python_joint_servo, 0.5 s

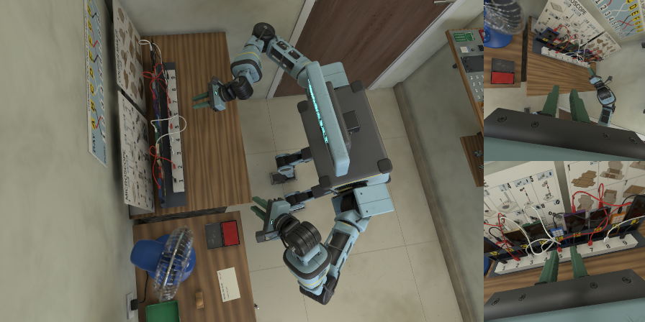R joints 106 63 -66 129 36 -80 -111, 581 -297 198, 86 -9 -50, -10 -99 0, 23. L joints 128 45 -39 101 106 -97 -121, 477 186 429, 36 -63 -69, -25 -78 58, 22. Torso joints 355. Base. Camera 669 304 1436, -17 -25 -95, -97 22 11
right.servo_j([1.855, 1.100, -1.153, 2.247, 0.631, -1.398, -1.938])
right.gripper.move(0.023)
left.servo_j([2.230, 0.783, -0.677, 1.762, 1.854, -1.688, -2.107])
left.gripper.move(0.022)
torso.move(0.355)
base.move(0.000, 0.000, 0.000)

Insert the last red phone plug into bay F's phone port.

finish()
